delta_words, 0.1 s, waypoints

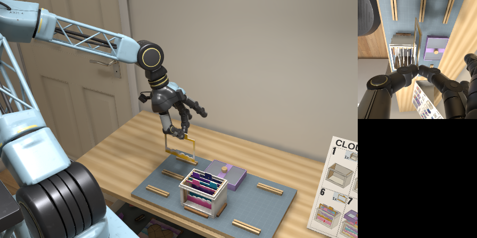R -22 706 1065, 33 94 -6, 49 -12 86, 0, tips 0 -9 175, 30 97 175, 0 9 177, -30 103 173. Base. Camera 1767, -2 53 85, 100 4 0

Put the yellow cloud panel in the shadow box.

R right 30 near 50 tipnear 2 tipright 1t500519490i500498501m500468481r500500500 B500500500
